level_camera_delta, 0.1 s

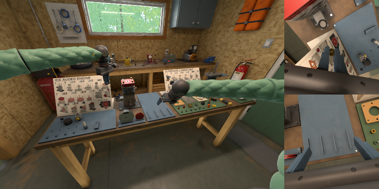R 170 392 562, -14 82 55, 97 0 25, 106. L -262 282 661, 0 100 0, -47 0 -88, 12. Base. Camera 517, 0 50 86, 100 0 0

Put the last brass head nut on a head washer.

R500500500 L526484517500481500494 B500500500
